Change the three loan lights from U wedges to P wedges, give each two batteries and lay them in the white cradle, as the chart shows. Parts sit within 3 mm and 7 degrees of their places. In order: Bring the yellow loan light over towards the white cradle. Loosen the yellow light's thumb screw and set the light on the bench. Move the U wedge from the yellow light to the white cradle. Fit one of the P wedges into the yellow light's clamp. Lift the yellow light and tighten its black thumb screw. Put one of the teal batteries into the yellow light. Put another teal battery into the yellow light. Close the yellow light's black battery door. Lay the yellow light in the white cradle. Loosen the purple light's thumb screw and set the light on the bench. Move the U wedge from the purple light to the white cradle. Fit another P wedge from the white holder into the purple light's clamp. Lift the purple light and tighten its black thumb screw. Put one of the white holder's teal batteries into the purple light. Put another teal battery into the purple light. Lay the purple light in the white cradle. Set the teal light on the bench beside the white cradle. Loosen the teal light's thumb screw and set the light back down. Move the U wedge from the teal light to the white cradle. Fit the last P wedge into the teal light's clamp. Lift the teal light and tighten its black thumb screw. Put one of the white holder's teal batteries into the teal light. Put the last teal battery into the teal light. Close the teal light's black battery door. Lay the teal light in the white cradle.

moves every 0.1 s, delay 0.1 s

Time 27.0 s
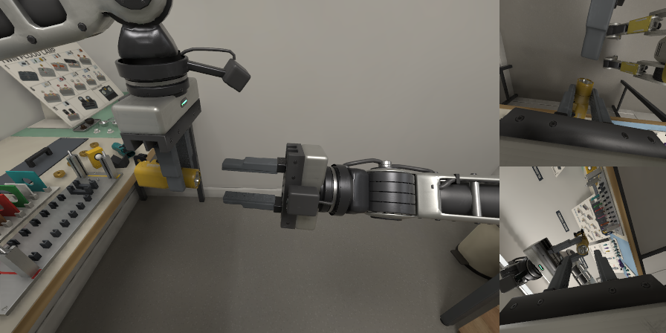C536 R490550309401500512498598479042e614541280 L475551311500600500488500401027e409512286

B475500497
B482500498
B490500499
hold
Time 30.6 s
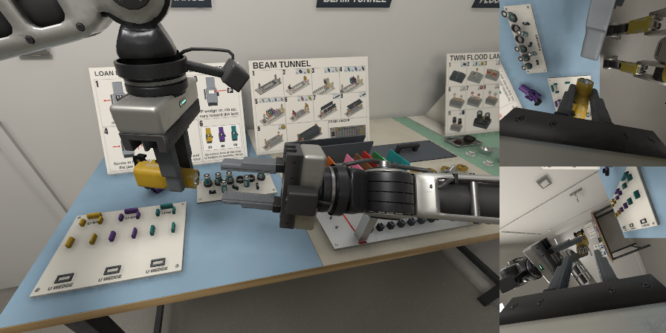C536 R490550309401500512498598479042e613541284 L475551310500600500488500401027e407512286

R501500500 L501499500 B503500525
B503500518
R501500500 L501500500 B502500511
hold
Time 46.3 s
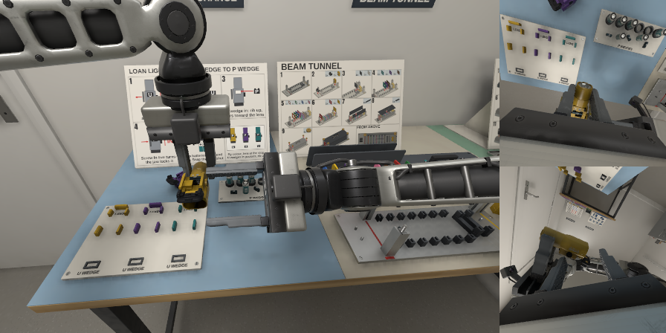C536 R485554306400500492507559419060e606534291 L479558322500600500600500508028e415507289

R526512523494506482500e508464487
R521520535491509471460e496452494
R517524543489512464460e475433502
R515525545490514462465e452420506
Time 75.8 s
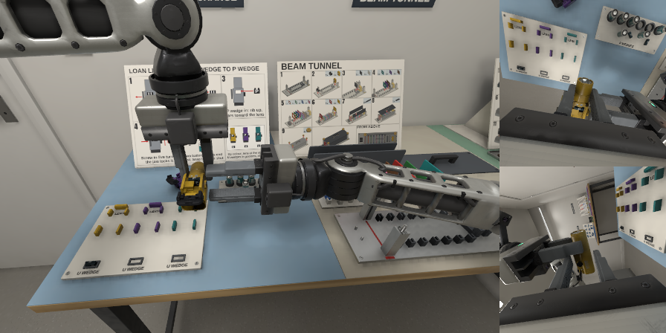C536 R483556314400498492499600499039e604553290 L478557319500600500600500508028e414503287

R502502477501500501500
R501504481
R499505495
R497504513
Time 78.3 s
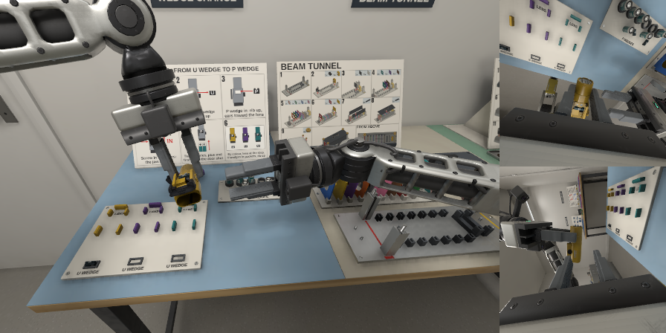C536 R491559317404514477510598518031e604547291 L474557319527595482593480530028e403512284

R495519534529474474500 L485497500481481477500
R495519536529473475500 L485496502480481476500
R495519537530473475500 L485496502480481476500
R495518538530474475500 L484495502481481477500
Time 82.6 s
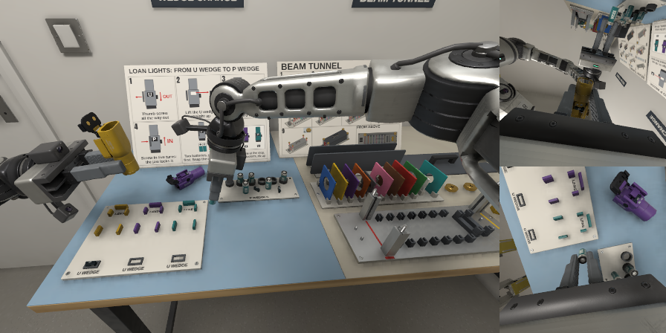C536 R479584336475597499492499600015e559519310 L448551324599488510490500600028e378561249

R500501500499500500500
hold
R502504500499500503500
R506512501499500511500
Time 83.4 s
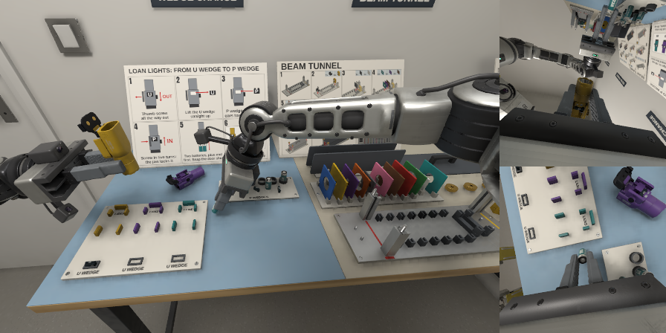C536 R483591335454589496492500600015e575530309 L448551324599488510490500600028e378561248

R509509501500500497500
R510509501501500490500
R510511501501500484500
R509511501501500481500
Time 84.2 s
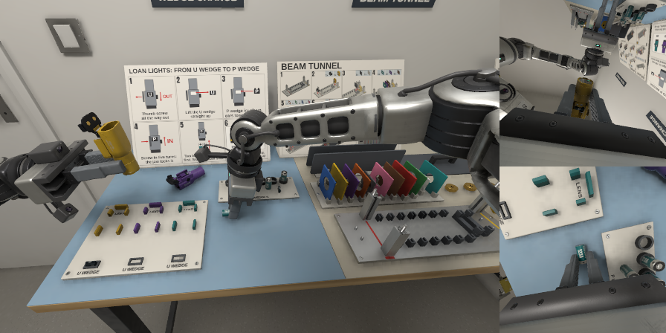C536 R490598336488599499492500600016e560524311 L448551324599488510490500600028e379561249

R502504500501500490506e479494500
hold
hold
hold
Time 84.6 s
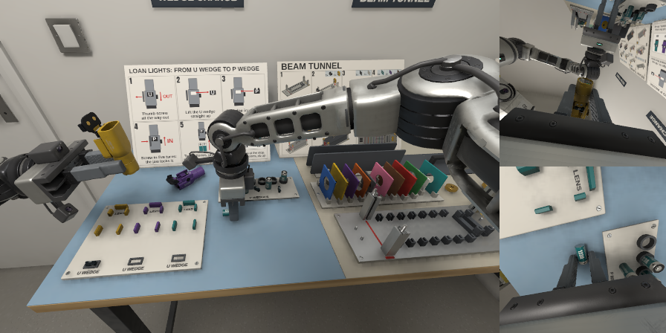C536 R491599336500600500492500600022e555522311 L448551324599488510490500600028e379561249

R498499500
R492499499
R487499498
R486500498
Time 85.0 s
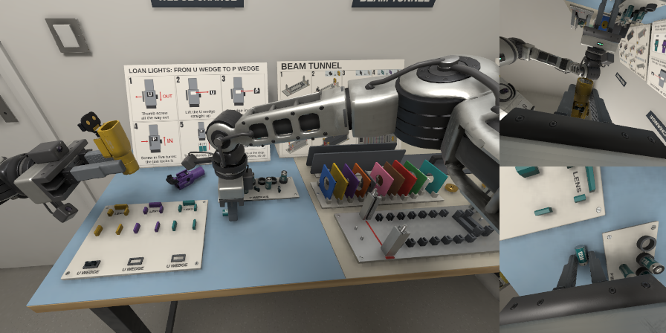C536 R489599336500600500492500600022e553522311 L448551324599488510490500600028e378561248

R490501499
R495502500
hold
R500501501
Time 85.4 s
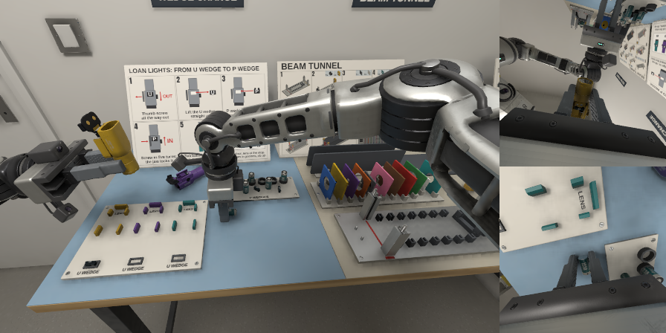C536 R485599335500600500492500600022e550523311 L448551324599488510490500600028e378561248

R500501500500500500478
hold
R500501500
hold
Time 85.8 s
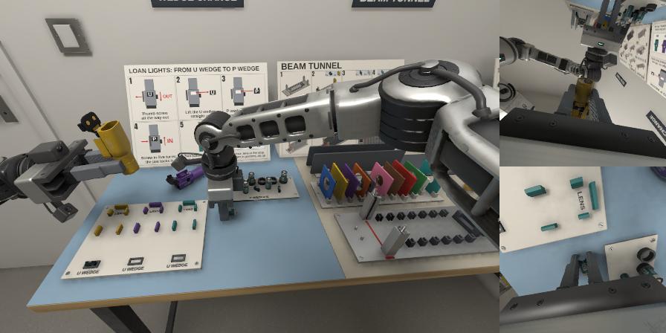C536 R485599335500600500492500600015e549523311 L448551324599488510490500600028e378561249

R500495500
R500482500
R497467498500500502500
R492457494499500506500
R486454490499500512500
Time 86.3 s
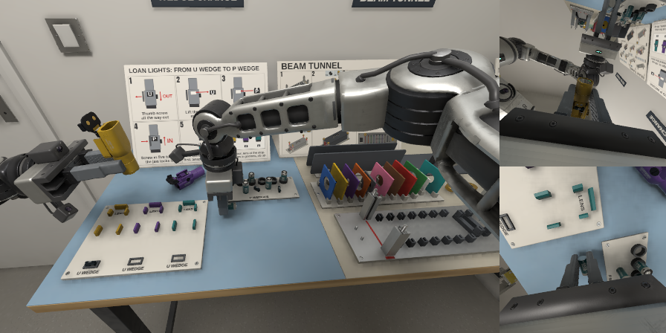C536 R484590335497600500492500600015e552517310 L448551324599488510490500600028e378561248

R479454485498500518500
R475455482498500522500
R474455481498500523500
R474455481498500523500
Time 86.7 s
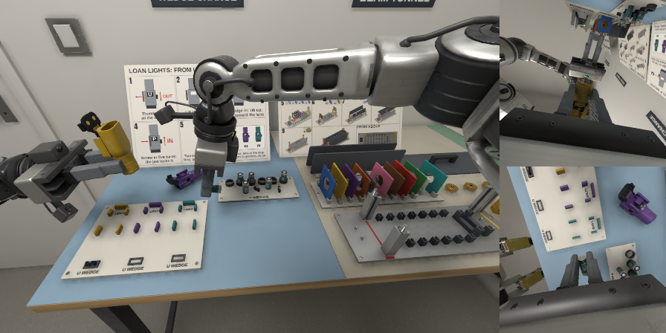C536 R476572329475597498492500600015e559514309 L448551324599488510490500600028e378561248

R474454482498500523500e516495497
R474453482498500523500
R475453481498500523500
R475453481497500523500
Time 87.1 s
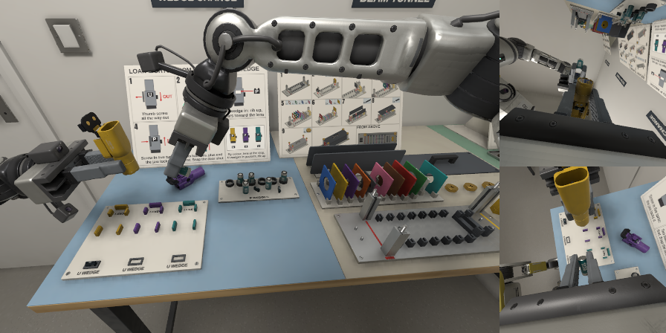C536 R464550320441580496492500600015e567512308 L448551324599488510490499600028e378561248

R475453482497500522500
R475454482498500522500
R473458484498500522500
R473470490499500517500
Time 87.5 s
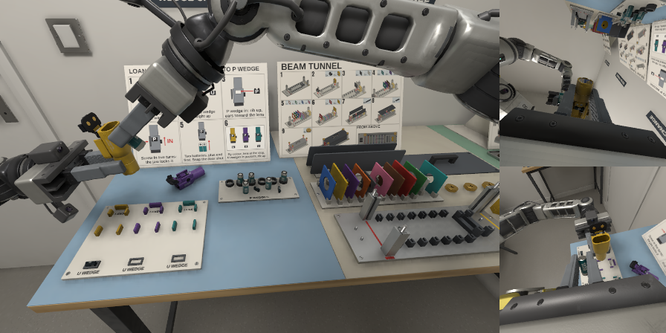C536 R454533313421560494492500600015e568513307 L448551324599488510490500600028e379561248

R475491498499500509500
R482504503
R492506503
hold
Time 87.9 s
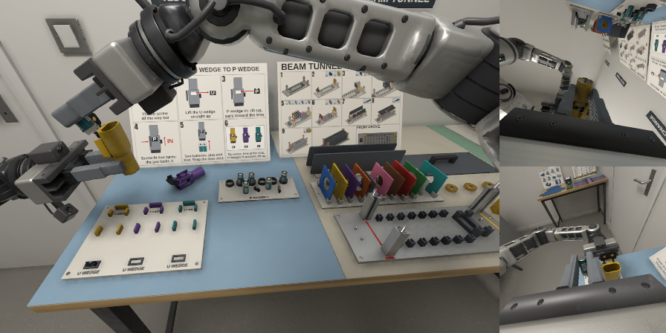C536 R444526312412547493492501600015e563515309 L448551324599488510490500600028e379561248

R500500499501500500500
hold
R500500500
hold
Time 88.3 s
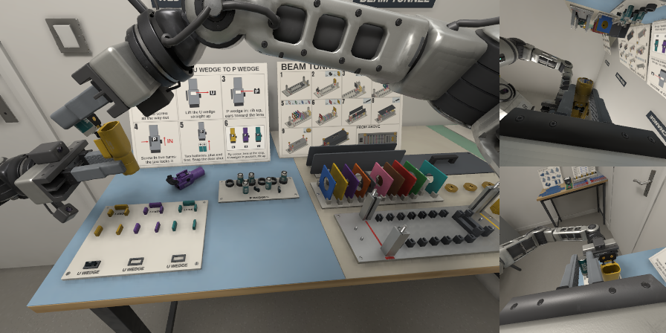C536 R444527312412547493492500600015e563515309 L448551324599488510490500600028e378561248

hold
R498501512500500501500
R497503523501500501500
R497504524501500501500
R497503518
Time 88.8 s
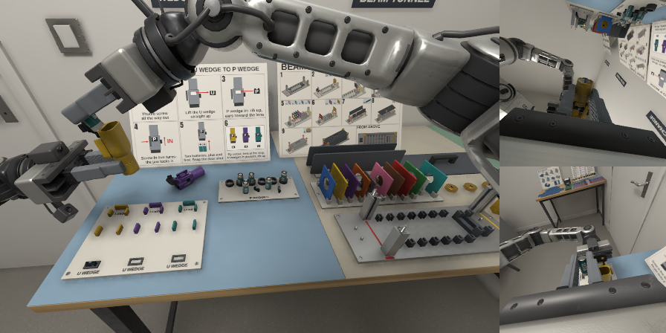C536 R443528318412546493492499600015e561518310 L448551324599488510490500600028e378561248

R498504510
R500505504
R500504501
R499502500
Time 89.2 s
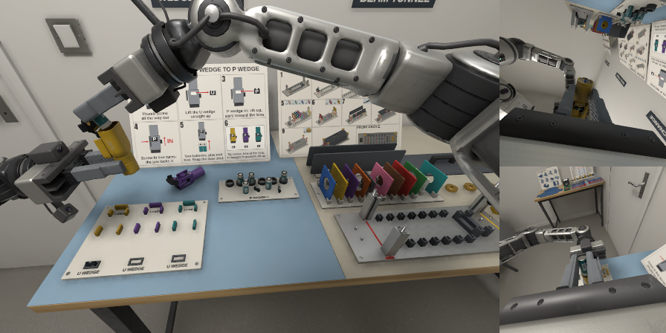C536 R442529322411546494492499600015e560521310 L448551324599488510490500600028e378561248

R497501499500500501500
R497501499500500503500
R500500499499500509500
R502500500498500515500
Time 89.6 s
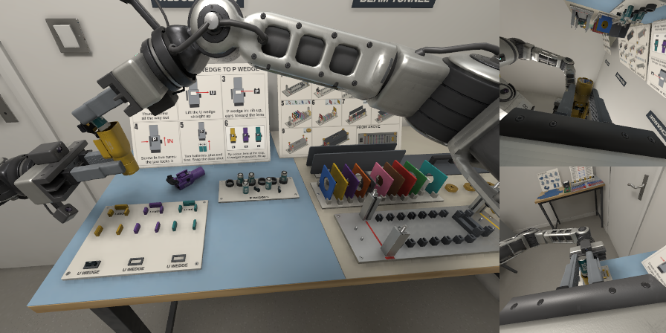C536 R442530321409540494492499600015e561523311 L448551324599488510490499600028e379561248

R504500500498500518500
R504500500499500517500
R504501500499500515500
R504501501499500512500
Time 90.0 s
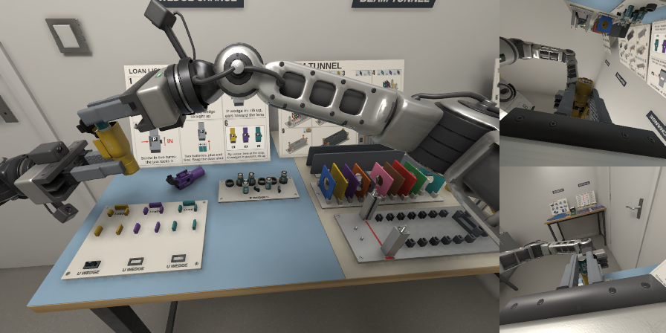C536 R443530322402517493493499600015e566537311 L448551324599488510490499600028e378561249

R503502501500499507500
R501502500
hold
R500501500
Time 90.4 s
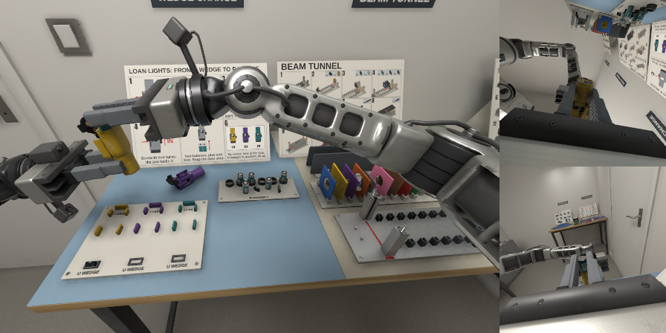C536 R444530322401511492492498600015e567543310 L448551324599488510490500600028e379561249

hold
hold
R500502500500501499500
R500505500
R500505499500501499500
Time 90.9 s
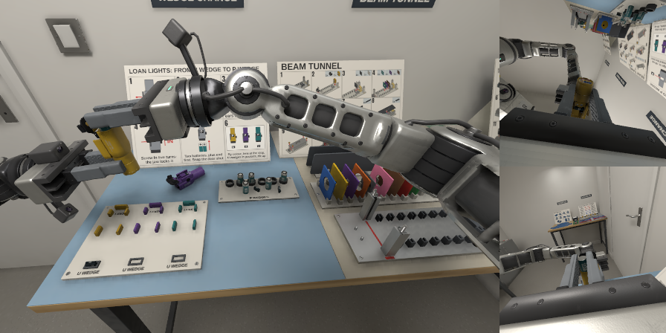C536 R444532322401512493493498600015e567542310 L448551324599488510490499600028e379561249

R500505500
R500503500
R500502500500500500510
R500500500500500500507
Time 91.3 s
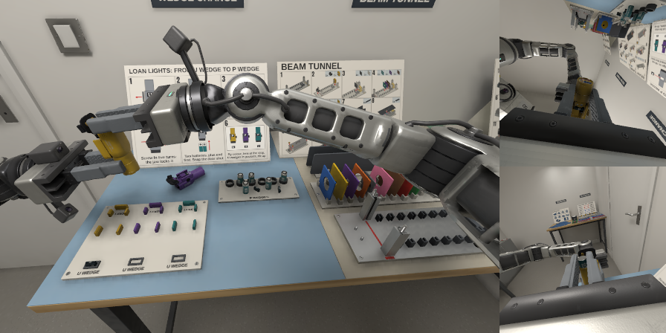C536 R444533322401512494494498600020e567543310 L448551324599488510490500600028e378561248

hold
hold
hold
hold
R500498499500500499500e500491501
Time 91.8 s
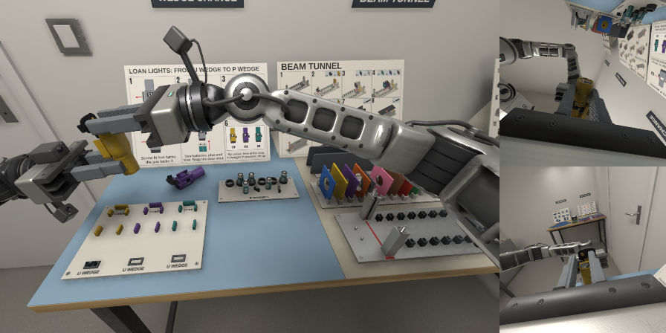C536 R444533322401512494494499600022e567543310 L448551324599488510490500600028e378561248

R502490499501500493500
R507481500501500485500
R519482503502500476500
R532492508502501470500
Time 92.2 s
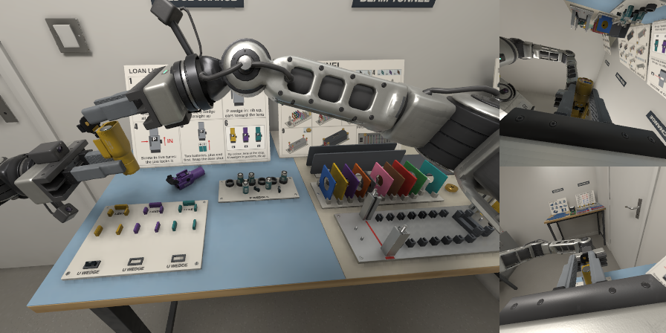C536 R446528322404527494493498600022e568532311 L448551324599488510490500600028e379561248

R536511517502501470500
R533530525501500473503
R530541529501499475500
R529542530502500476500
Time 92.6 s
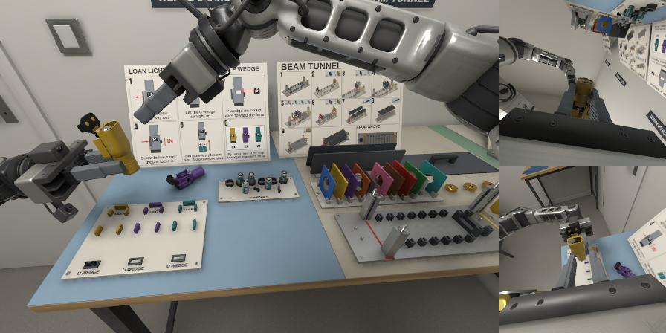C536 R461535330423564495493499600025e569517308 L448551324599488510490500600028e378561248

R529541530502500477500
R529541530501500477500
R530541530501500476500
R530540529502500476500
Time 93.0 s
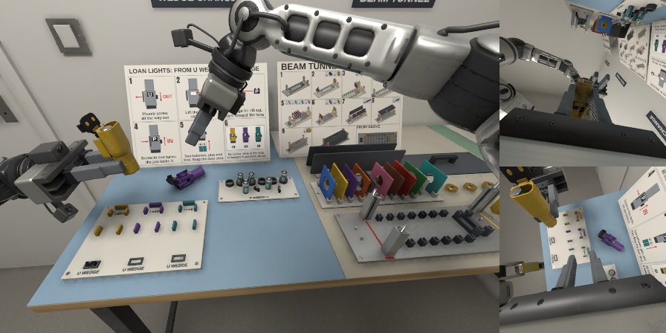C536 R473552343449586496492500600025e564516309 L448551324599488510490500600028e378561248

R530539529502500477500
R531538530502500477500
R531538530502500476500
R528537528502500478500
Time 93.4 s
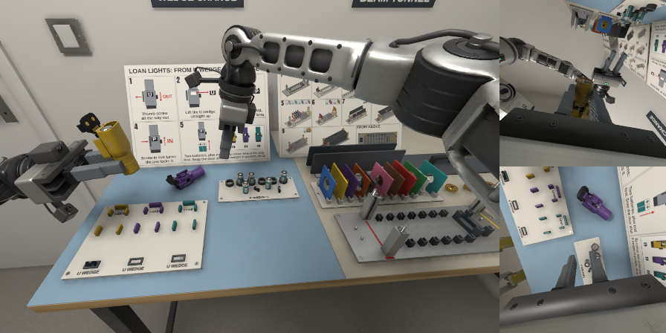C536 R487569355481598498492500600025e554518310 L448551324599488510490500600028e378561248

R518534518501500485500
R509528509501500493500
R503516503
hold
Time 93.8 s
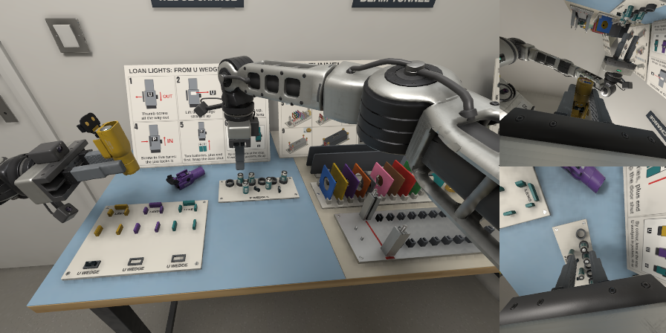C536 R494582362500600499492501600025e544524310 L448551324599488510490500600028e378561248

hold
hold
R500500500
R500506500
R499517501
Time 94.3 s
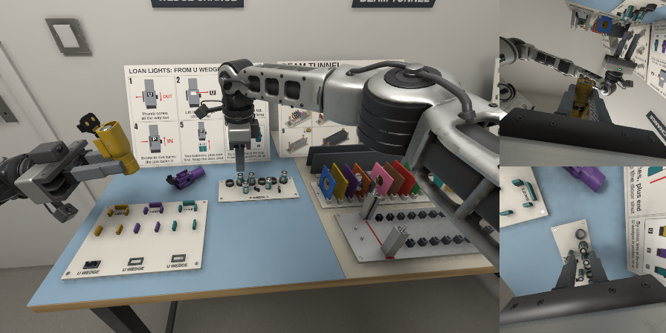C536 R494583362500600500492500600025e544524311 L448551324599488510490500600028e378561249

R499523501
R500521500
R501513500
R500506500
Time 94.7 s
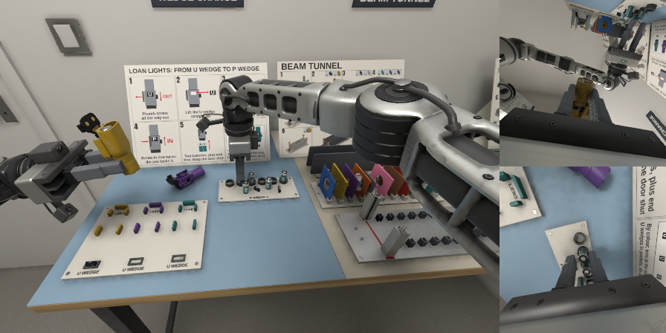C536 R493591362500600500492500600025e544529311 L448551324599488510490500600028e378561248

hold
hold
R500500500500500500489
hold
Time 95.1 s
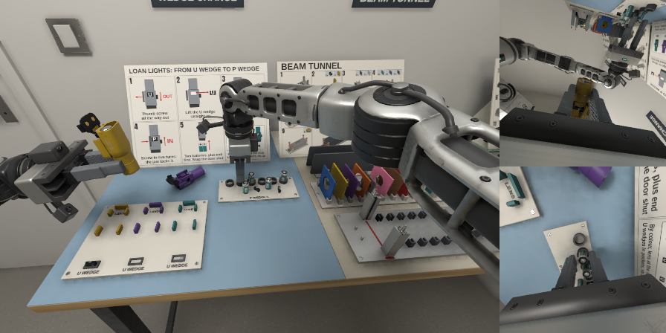C536 R493592362500600500492500600025e544529311 L448551324599488510490500600028e378561248

hold
hold
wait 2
R500486500
R498473497
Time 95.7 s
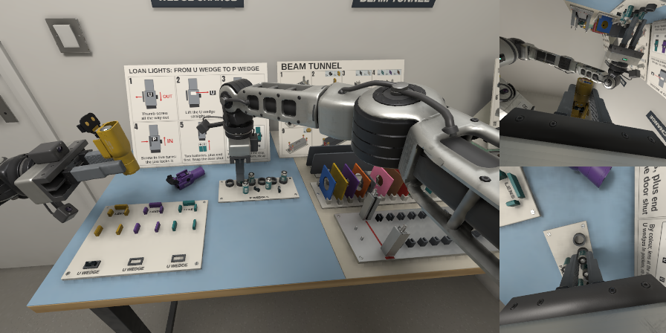C536 R493590362500600500492500600016e544528311 L448551324599488510490500600028e378561248

R490475481500500505500
R481488462499500510500e531485501
R476497452499500514500e535488500
R475501450498500514500e528496500
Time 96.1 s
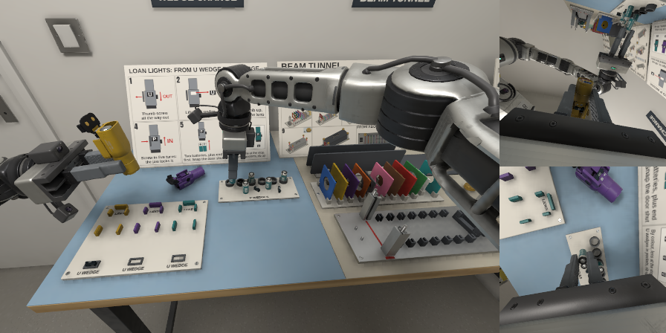C536 R488583352490600500492500600016e550523311 L448551324599488510490500600028e378561248

R478502457498500512500
R484502468499500509500
R491501482499500505500
hold
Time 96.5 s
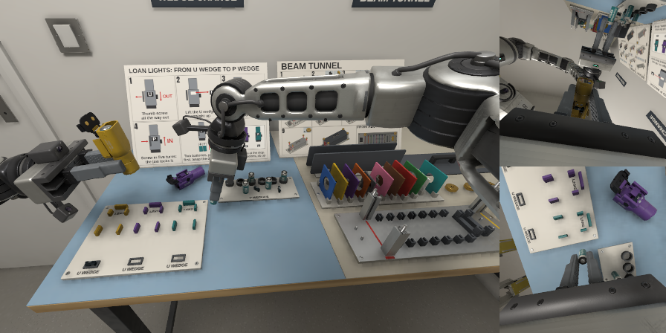C536 R480584335475597498492500600016e560522311 L448551324599488510490499600028e378561249

R499500499
hold
R501502500500500502500
R504509500499500508500
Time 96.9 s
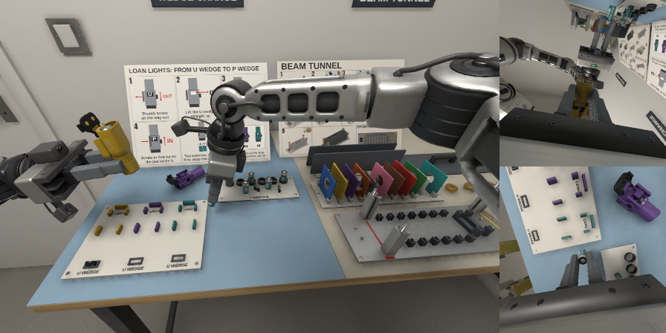C536 R479584335474597498492500600016e560522311 L448551324599488510490500600028e378561248

R508517501498500514500
R511520501498500517500
R510519501499500516500
R509514501
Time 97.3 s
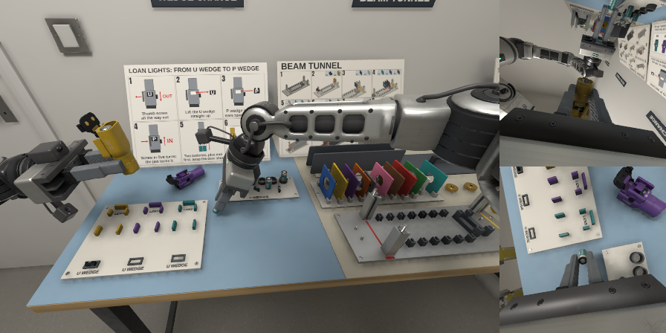C536 R483591335453588496492500600016e574532309 L448551324599488510490500600028e378561248

R509510501500500499500
R510508501501500492500
R511510501501500487500
R509511500501500483500
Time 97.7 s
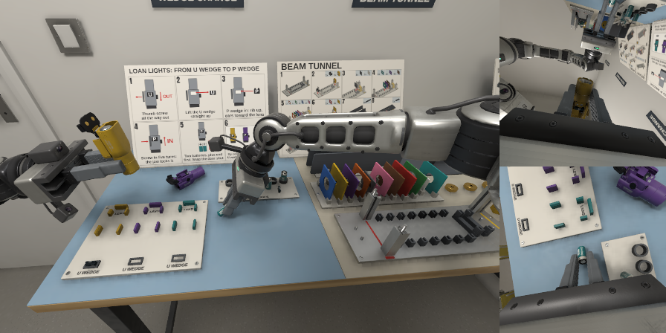C536 R487595336458590497492500600016e576533309 L448551324599488510490499600028e378561249

R509510500502500479500
R507508500502500478500
R505506501502500479500
R503504501501500483500
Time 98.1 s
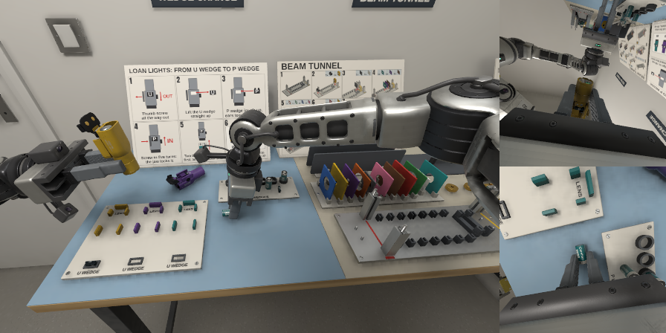C536 R490598336488599499492500600016e562526311 L448551324599488510490500600028e378561249

R502503500501500488506
R502503500500501493500
hold
R499499500500500500500
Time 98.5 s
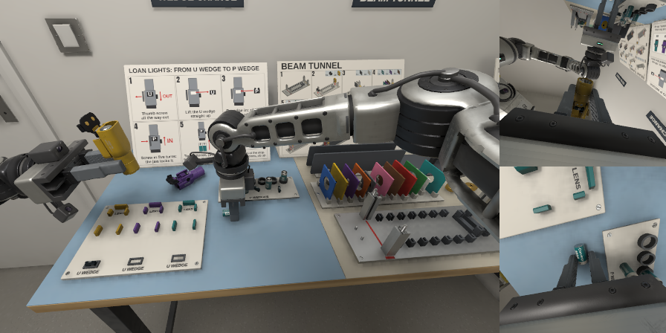C536 R491599336501600499493501600022e556525311 L448551324599488510490500600028e378561248

hold
R494499500
R489500499
R486500498
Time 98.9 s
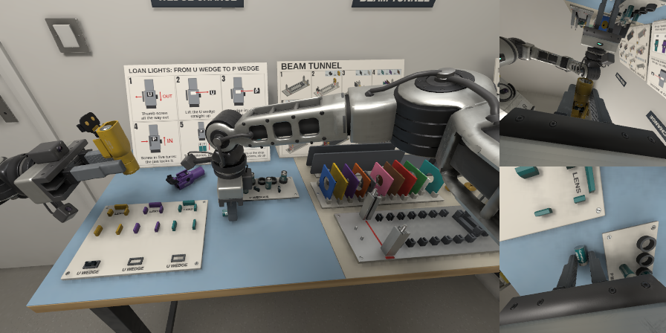C536 R489599336500600500492500600022e555525311 L448551324599488510490500600028e378561248

R487500499
R493501500
R498503500
R500502500
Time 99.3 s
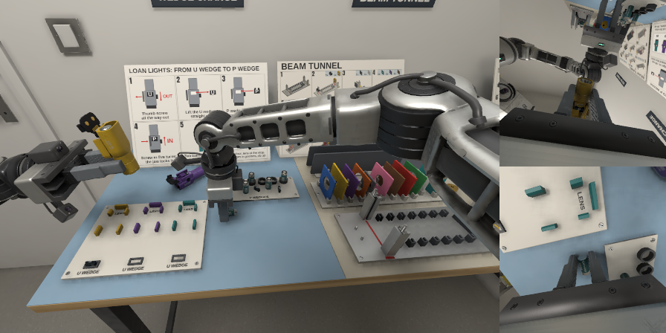C536 R485599335500600499492501600022e550526311 L448551324599488510490500600028e379561248

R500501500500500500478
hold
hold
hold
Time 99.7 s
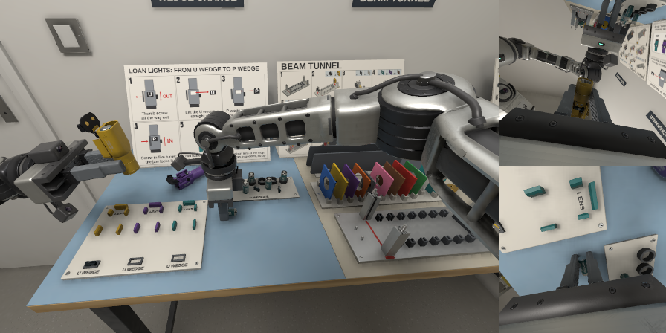C536 R485599336500600500492500600015e550526311 L448551324599488510490500600028e378561249

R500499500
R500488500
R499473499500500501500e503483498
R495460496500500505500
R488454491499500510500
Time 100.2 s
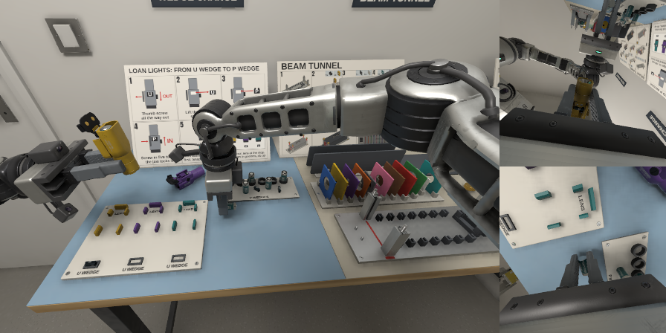C536 R484592335499600500492500600016e551523311 L448551324599488510490500600028e378561248

R481454486498500516500
R476455483498500520500
R475455482498499522500
R474454482498499523500
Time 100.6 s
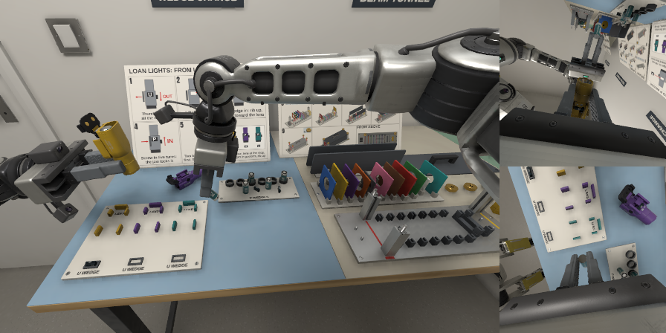C536 R476572329474597498492500600015e558517310 L448551324599488510490500600028e378561248

R474454482498500523500
R475454481498500523500
R475454481498500523500e512499498
R475454481498500523500e509499498
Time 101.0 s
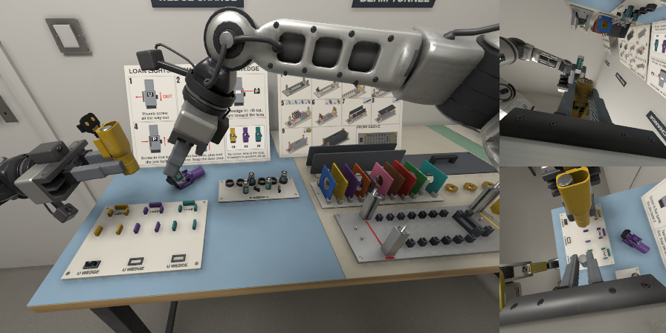C536 R465552321444583495491500600015e565516309 L448551324599488510490500600028e379561248

R475453481498499523500e507501499
R475453482498499523500
R474456484498500522500
R473463486498500519500 L500500500
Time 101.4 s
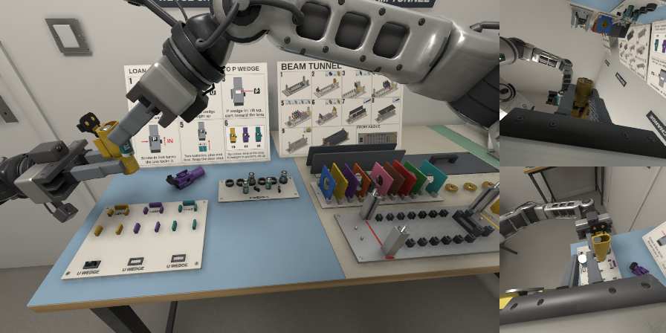C536 R453530313418556493491500600015e568516308 L448551324599488510490499600028e378561248

R474482494499500512500
R478500502499500505500
R487506504
hold
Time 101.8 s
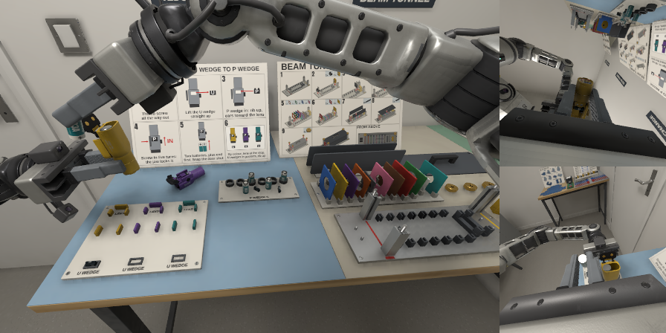C536 R444526312412547492491500600015e562518310 L448551324599488510490500600028e379561248

R501501500501500500500
hold
hold
hold
hold
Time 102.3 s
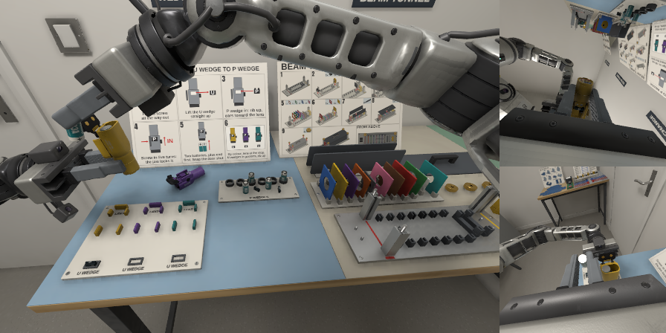C536 R444527312412547492491499600015e562518310 L448551324599488510490500600028e378561248

R498500510
R495499520
R494500525499500499500
R494500525
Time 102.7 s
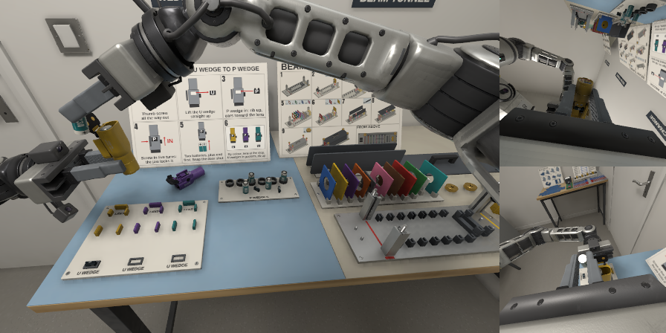C536 R442527318412548491490501599015e559520310 L448551325599488510490500599028e378561248

R496501523
R497502516501501500500
R499504509
R499505503
